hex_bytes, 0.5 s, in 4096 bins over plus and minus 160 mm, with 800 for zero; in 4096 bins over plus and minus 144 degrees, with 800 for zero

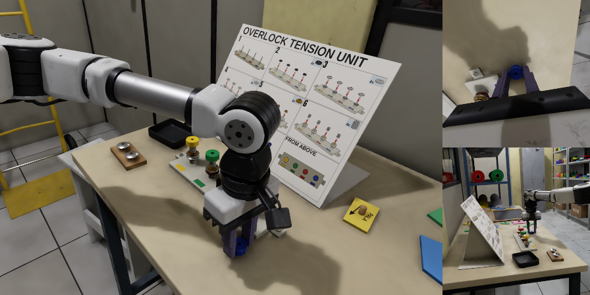R 39 399 337, 0 100 0, -78 0 -63, 29. Camera 417, 1 54 84, 100 -3 0

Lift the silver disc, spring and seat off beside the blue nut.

8007FB7138008007FDA3B
